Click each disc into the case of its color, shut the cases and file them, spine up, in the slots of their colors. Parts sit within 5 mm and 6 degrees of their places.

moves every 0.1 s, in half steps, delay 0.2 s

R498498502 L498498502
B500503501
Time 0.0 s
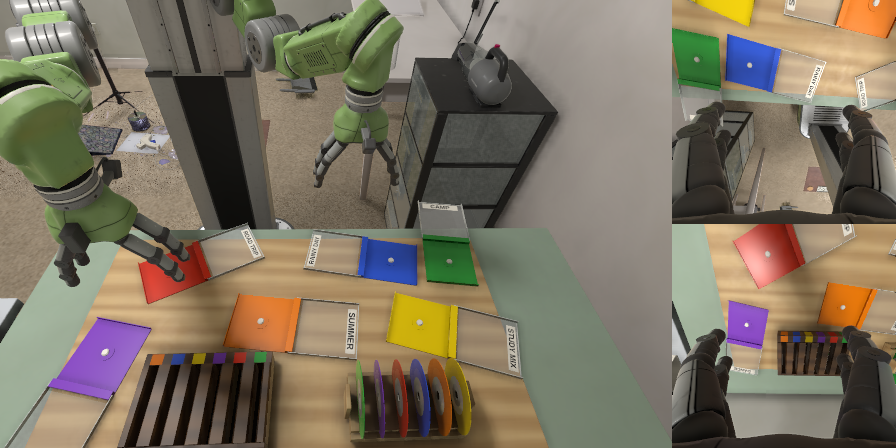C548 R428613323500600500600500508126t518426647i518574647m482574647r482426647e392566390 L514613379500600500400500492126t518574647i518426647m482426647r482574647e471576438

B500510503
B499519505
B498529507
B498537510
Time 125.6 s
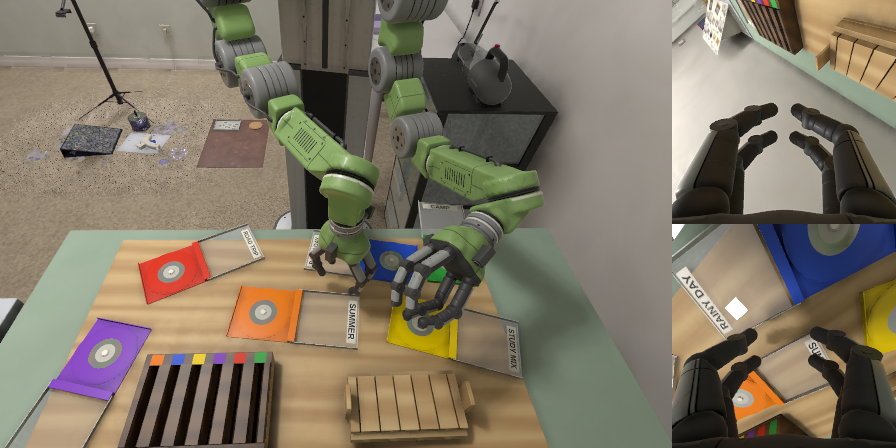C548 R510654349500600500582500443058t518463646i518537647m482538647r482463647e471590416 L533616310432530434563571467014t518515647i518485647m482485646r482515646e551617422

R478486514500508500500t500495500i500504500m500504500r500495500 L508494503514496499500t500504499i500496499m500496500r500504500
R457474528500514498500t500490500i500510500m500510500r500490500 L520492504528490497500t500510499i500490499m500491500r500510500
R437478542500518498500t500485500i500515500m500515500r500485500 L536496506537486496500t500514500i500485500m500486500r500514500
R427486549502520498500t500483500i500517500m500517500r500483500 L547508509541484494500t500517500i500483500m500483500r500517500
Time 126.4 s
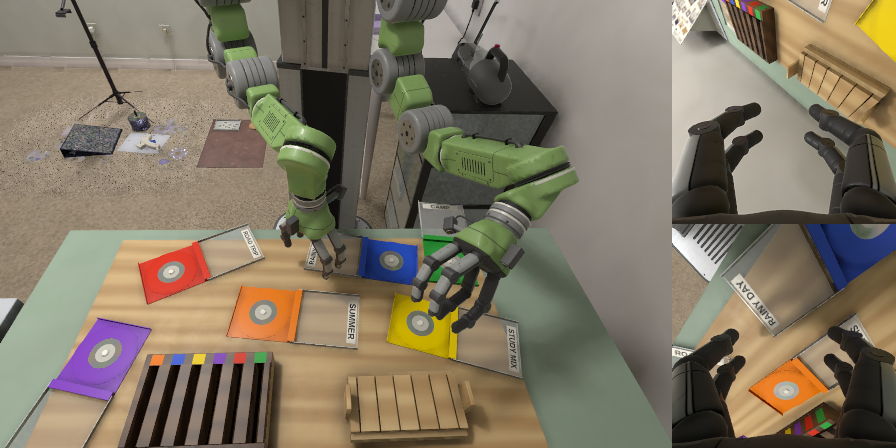C548 R490649362503600500570498429111t518436647i518563647m482564647r482437647e457595432 L547620311443558442567573508064t518541647i518461647m482461647r482539646e555608416

R420508552502518500500 L564532506539474490500t500518500i500482500m500482500r500518500
R420510552504520498500 L564532506537472490500t500518500i500482500m500482500r500518500
R423516550504520498500 L564536506535472489500t500514500i500486500m500486500r500514500
R427522547504518500500 L564538506535472487500
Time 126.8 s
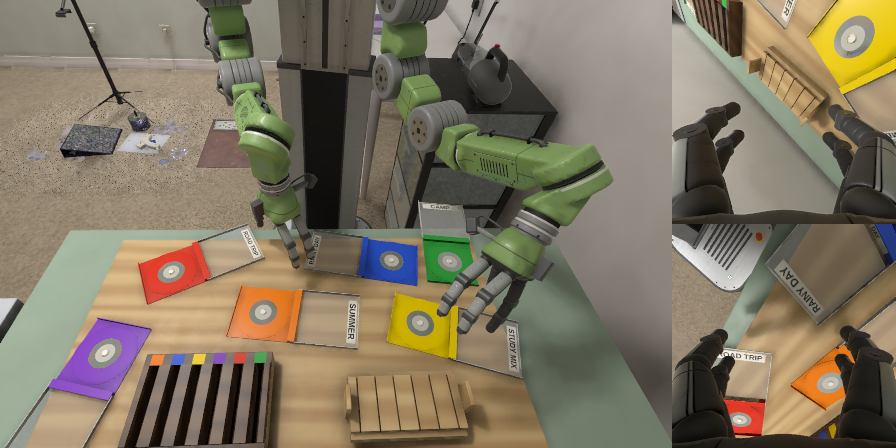C548 R474651372504600501560498420126t518429647i518571647m482571646r482429647e449599445 L561628312457577453567562540111t518564647i518437647m482437647r482563647e559602410

R442526538502516500500 L564540506534470485500
R461528526502514500500 L564542506532470485500i500499500r500501500
R480518514 L564542506530468485500
L564542506530468483500
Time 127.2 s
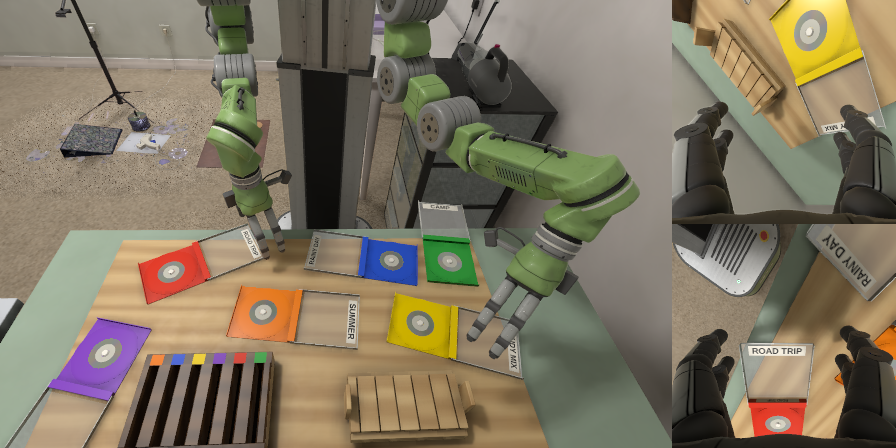C548 R462656380505600502550499413126t518429647i518571647m482571646r482429646e444602454 L576637314473590467560543567126t518572647i518429647m482429647r482571647e562597404

L560544504528468481500
L558544504526466481500
L552546505524466478500
L546544505522468478500
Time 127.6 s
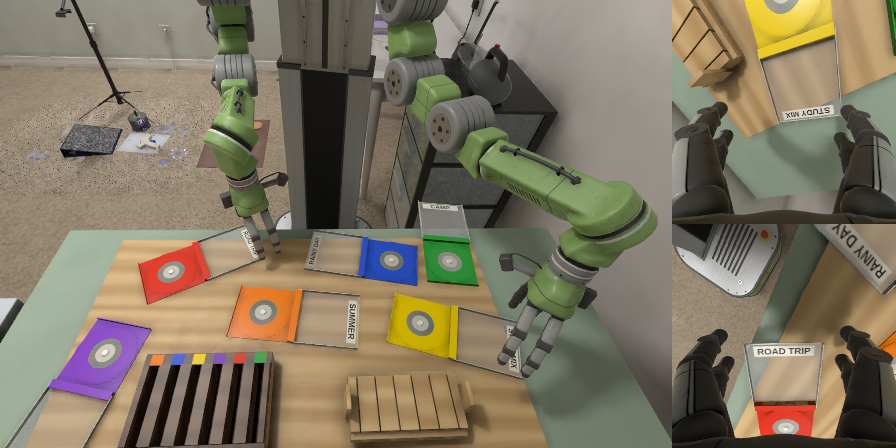C548 R461657380505600502549500413126t518429647i518571647m482571646r482429646e444602455 L590647315491598483545519587126t518572647i518429647m482429647r482572647e565593396

L532538503518472480500
L518528502512478483500
L506514501
L500502502500498496500
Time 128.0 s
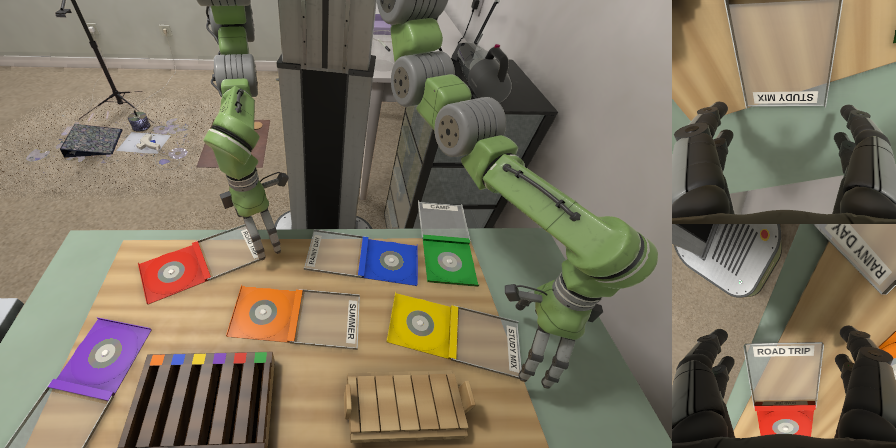C548 R461657380504600502549500413126t518429647i518571647m482571646r482429646e444602455 L598656316507600497527501596126t518572647i518428647m482429647r482572647e565591390

R498498504
hold
R498502502 L498500502
R500516502e500516498 L498514500e500498498
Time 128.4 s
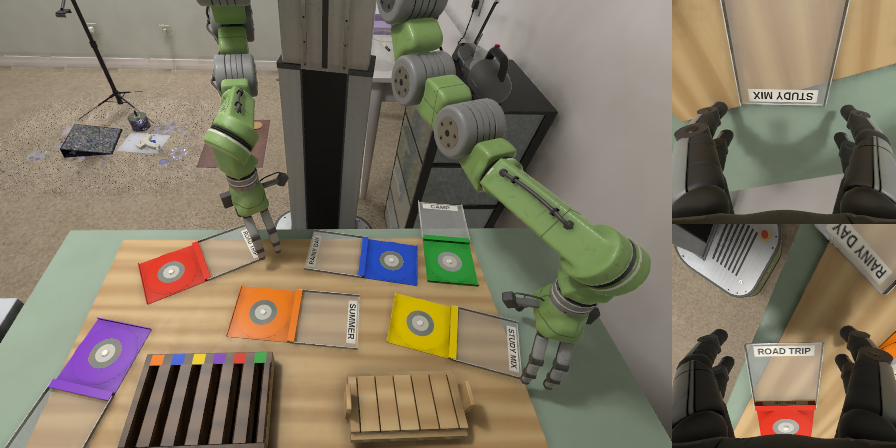C548 R461657381504600502549500413126t518429647i518571647m482571646r482429646e444602455 L599657316508600498526500597126t518572647i518428647m482429647r482572647e565591389

R500528504500502500500 L498528500
R500530504 L498530502
R498524502 L498522502
R498516502 L498514502
